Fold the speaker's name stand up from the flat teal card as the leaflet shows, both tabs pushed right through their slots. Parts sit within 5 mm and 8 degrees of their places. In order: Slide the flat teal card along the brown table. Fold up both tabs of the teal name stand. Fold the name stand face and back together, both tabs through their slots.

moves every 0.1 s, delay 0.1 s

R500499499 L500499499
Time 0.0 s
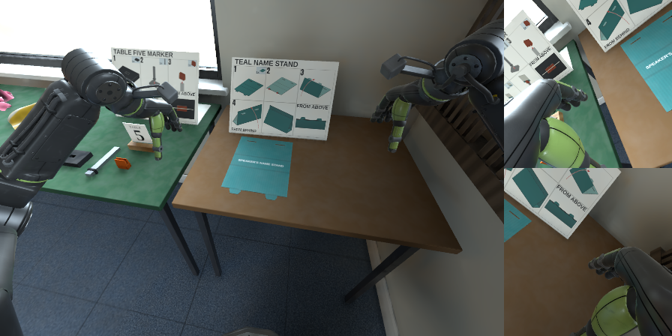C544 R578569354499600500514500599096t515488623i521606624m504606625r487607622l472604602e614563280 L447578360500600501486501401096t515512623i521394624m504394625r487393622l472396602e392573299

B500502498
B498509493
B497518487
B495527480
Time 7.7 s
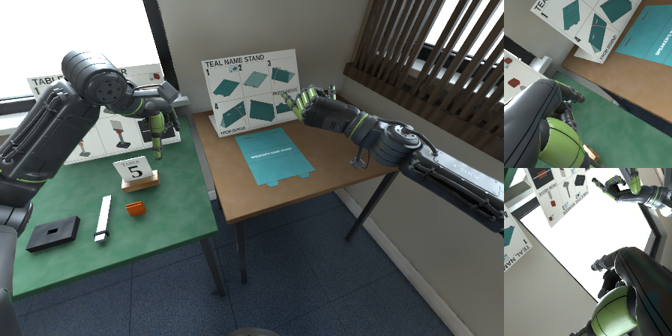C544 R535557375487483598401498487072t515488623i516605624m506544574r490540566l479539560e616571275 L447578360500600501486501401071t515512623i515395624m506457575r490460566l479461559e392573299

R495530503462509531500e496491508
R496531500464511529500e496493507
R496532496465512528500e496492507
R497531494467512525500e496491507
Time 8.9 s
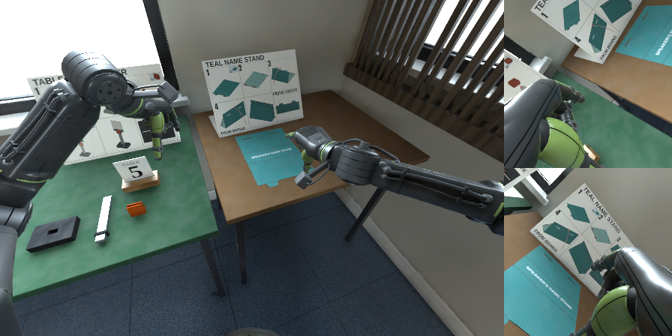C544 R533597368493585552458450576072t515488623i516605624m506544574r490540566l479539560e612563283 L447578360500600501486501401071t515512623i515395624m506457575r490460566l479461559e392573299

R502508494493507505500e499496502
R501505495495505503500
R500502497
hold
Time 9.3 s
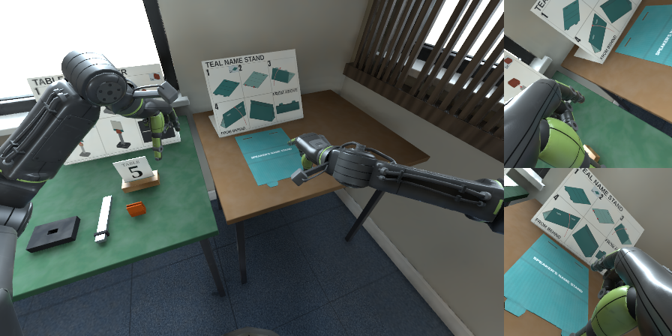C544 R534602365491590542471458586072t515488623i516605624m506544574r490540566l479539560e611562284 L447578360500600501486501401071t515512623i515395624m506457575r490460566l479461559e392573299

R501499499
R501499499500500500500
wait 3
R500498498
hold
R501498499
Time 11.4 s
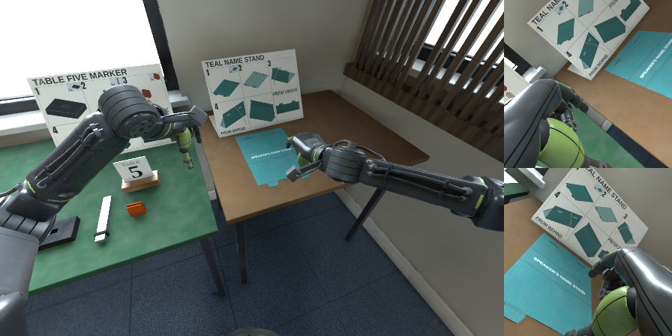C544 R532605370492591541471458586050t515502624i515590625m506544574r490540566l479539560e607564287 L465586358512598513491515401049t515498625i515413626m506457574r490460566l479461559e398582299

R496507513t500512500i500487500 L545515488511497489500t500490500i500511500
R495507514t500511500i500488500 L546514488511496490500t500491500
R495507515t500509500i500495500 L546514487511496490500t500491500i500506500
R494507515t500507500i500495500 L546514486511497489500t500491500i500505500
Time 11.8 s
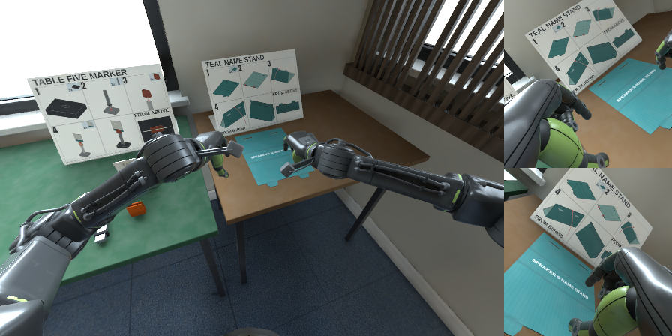C544 R530608377491591542471458586027t515517624i515574625m506544574r490540566l479539560e603566290 L485593354526592529500530405030t515487625i515426626m506457574r490460566l479461559e408594300

R494507515t500501499i500495499e487501509 L545514485511497488500t500498500i500502500e531529492
R494507515t501512497i502483496m500500498r500501498l500501498 L545513485512496488500t501492499i501511498m500500499r500500499l500500499e533528490
R495506514t500504499i500496499m501500500r500501500l501500500 L545511486512496488500t500496500i500501500m500499500r499500500l500500501e536527487
R495507514t501515497i501488497m500500498r500501498l500500498 L545509485512496487500t500490498i500509498m500500499r500500499l500500499e537526484
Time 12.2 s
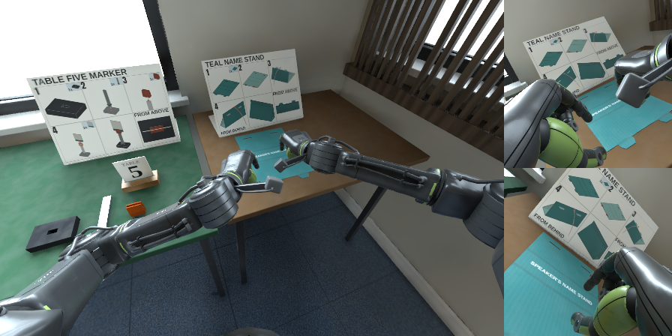C544 R527612384491591542471458586016t515524624i516566624m506544574r490540566l479539559e597566294 L506599348539580545511544411021t515480625i516431625m506457574r490460566l479461559e422607296

R495508516t500499501i500503502m500500501r500500501l500500501 L543511481512496488500t499499500i499496501m500500501r500500501l500500501e535524481
R493509517t499495502i499507502l500500501 L539514476513496490500e531522478
R493508517 L528520470513497495500e521519476
R493508517m500500501 L518527466512498499500e511517476
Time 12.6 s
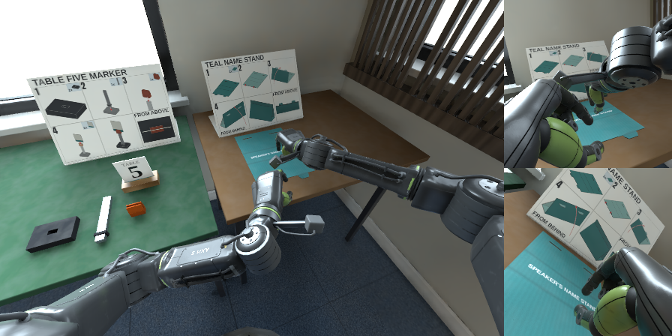C544 R525615390491591542471458586005t516532623i516561624m506543573r490541565l478539559e590568298 L522603342548566558523554419013t515473624i515435625m506457574r490460566l478461559e437617288

R494507515t500498500 L511530469511499502500r500500499e504513478
R495506512 L509531473510500503500e501509482
R496505510 L507530476509501504500e500507485
R496504508 L505527479508501504500e500506488
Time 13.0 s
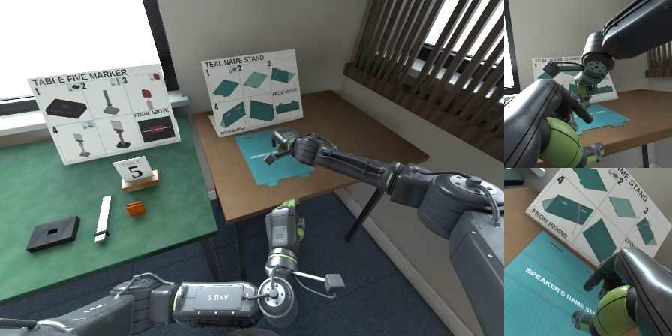C544 R522620398491591542471458586017t515525624i515569625m506543574r490540566l479539560e583569301 L531617328547553570525569432016t515476624i515431626m506457575r490460566l478461560e440623279

R498501505 L503516487
hold
L500500499500500500500
L499499500
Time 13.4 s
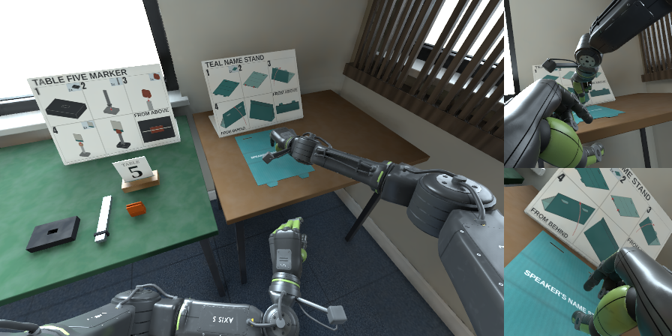C544 R521621401491590542471458586017t515525624i515569625m506543574r490540566l479539560e580570302 L532625323546550574522574437016t515476624i515431626m506457575r490460566l478461560e440625275

R500501499
R499508499
R499515499
R499515500
R499511498
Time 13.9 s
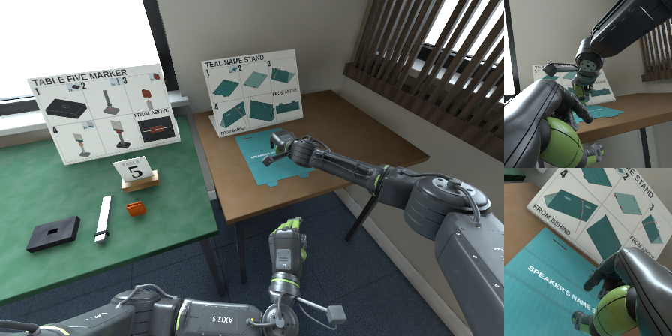C544 R521625401491590542471458586017t515525624i515569625m506543574r490540566l479539560e579572302 L532625323546550574522574436016t515476624i515431626m506457575r490460566l478461560e440625275

R502504491
R506503482
R509502474t501496501
R511501469t501494501
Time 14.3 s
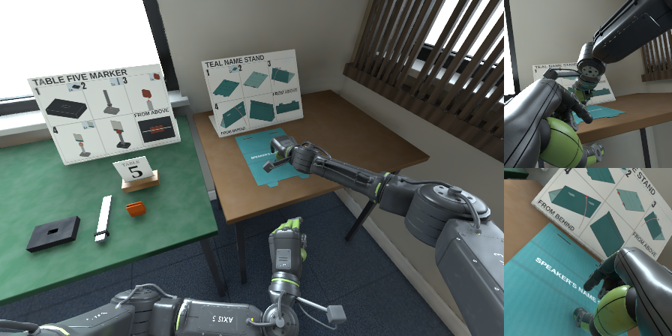C544 R522627397491590542471457586013t515529623i515569625m506543574r490540566l479539560e582575300 L532625323546550574522574436016t515476624i515431626m506457575r490460566l478461560e440625275

R512501466t501493502e529503485
R512501466t500492502
R511502466t500492502
R511502466t500491501
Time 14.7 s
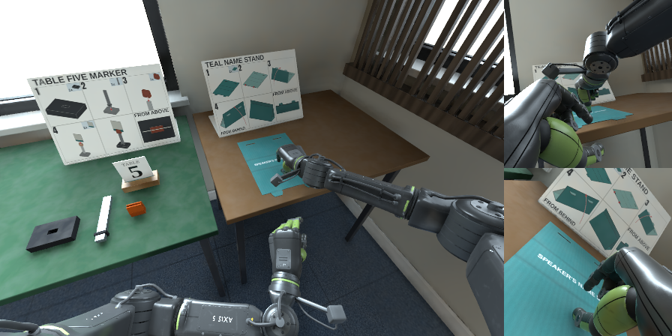C544 R527627384491590542471457586014t516528624i515569625m506543574r490540566l479539560e594577293 L532625323546550574522574436016t515476624i515431626m506457575r490460566l478461560e440625275

R511502467
R511502469t500490501
R509502473t499490501
R507503478
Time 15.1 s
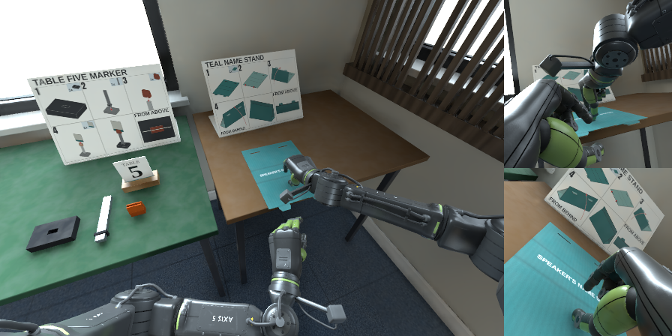C544 R531627371491590542471457586015t516526624i515569625m506543574r490540566l479539560e604579285 L532625323546550574522574436016t515476624i515431626m506457575r490460566l478461560e440625276

R504503486t499490501
hold
hold
hold
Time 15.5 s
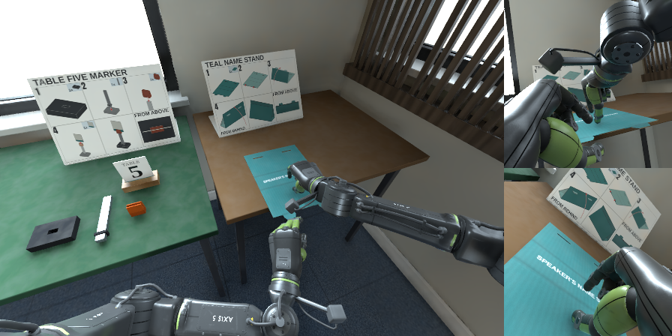C544 R533626365491590542471457586016t515525624i515569625m506543574r490540566l479539560e607580281 L532625323545550574522574436016t515476624i515431626m506457575r490460566l478461560e440625276

R500495498e501493502
R501489497t499490501
R509488493502500500500t500495501 L499500500
R518493487504500501500t500505500 L499500501
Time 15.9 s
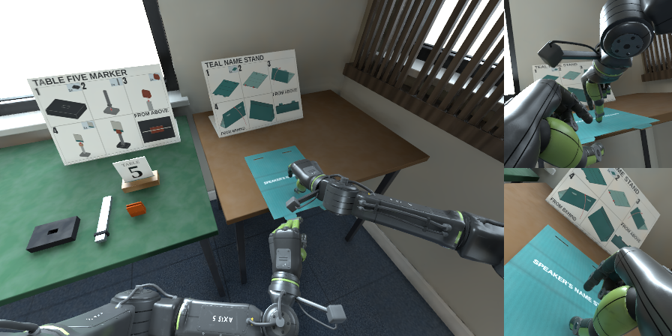C544 R534624364491590542471457586025t514517625i515569625m506543574r490540566l479539560e608577282 L532625323545550574522574436016t515476624i515431626m506457575r490460566l478461560e440625275

R527495480507500502500t501507499 L499500502
R531496476508500503500t501507499 L499501503
R533497472510500504500 L498501504
R533498469511499504500t500502500e525504449 L498501505500501500500
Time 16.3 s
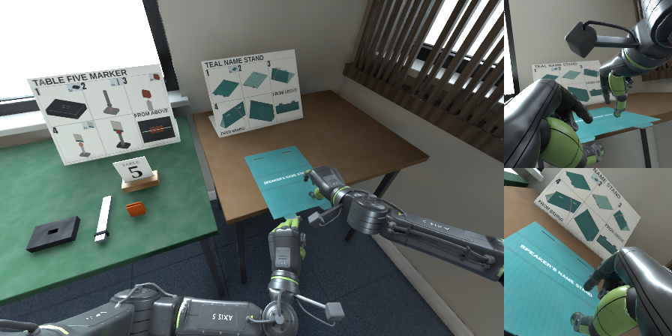C544 R546622356488585551473447581018t515523624i515569625m506543574r490540566l479539560e617579269 L532626324545550574522574436016t515476624i515431626m506457575r490460566l478461560e440625276

R530500464513500504500e521504447 L498501505
R525502461513500504500 L498502505
R518509463512500504500 L498502505
R511514469511500504500 L498501505
